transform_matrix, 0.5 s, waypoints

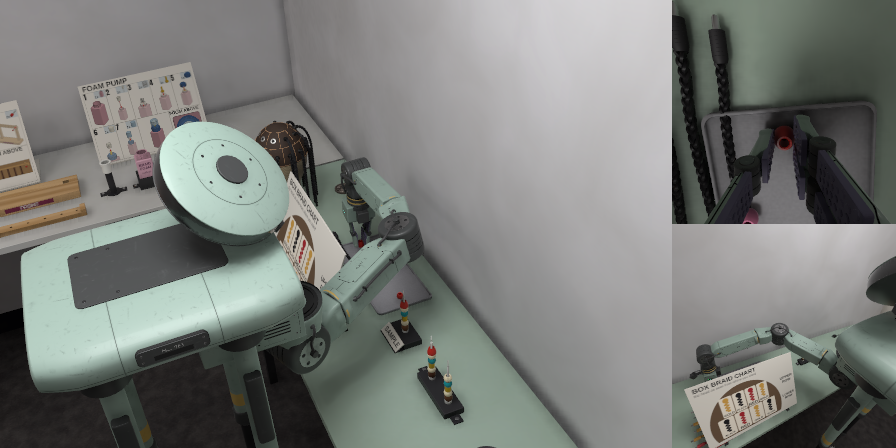R 588 538 809, 1 8 -100, 100 -10 0, 16. Base. Camera -27 -1117 2096, 26 78 -57, 93 -37 -9
matrix: 0.096 0.995 0.007 0.588 0.992 -0.096 0.083 0.538 0.084 -0.001 -0.997 0.809; gripper: 0.016
base: 0.000 0.000 0.000

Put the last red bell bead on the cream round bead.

matrix: 0.096 0.995 0.008 0.581 0.992 -0.096 0.084 0.468 0.084 0.000 -0.996 0.867; gripper: 0.000
